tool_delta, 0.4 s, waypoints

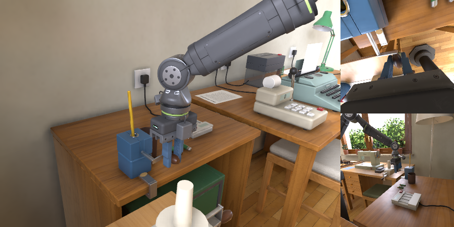R 19 349 547, -1 100 0, 75 1 66, 24. Camera 1169, 2 38 93, 100 -4 0

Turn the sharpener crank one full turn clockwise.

R500488539499500500499
